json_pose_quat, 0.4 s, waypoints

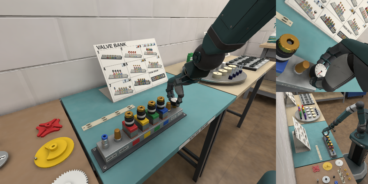R 346 -341 69, -4 -4 -100, 68 -74 0, 32, tips 16 22 124, 21 68 125, 4 69 125. Base. Camera 297 138 360, 36 -80 -47, -92 -40 -2
{"arm": {"position": [0.346, -0.341, 0.069], "rotation": [0.012, 0.932, 0.362, -0.024], "gripper": 0.032, "thumb": [0.016, 0.022, 0.124], "index": [0.021, 0.068, 0.125], "middle": [0.004, 0.069, 0.125]}, "base": [0.000, 0.000, 0.000]}

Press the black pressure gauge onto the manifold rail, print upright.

{"arm": {"rotation": [0.013, 0.932, 0.361, -0.025], "gripper": 0.018, "thumb": [0.016, 0.026, 0.123], "index": [0.021, 0.067, 0.124], "middle": [0.004, 0.068, 0.125]}, "base": [-0.001, 0.000, 0.000]}
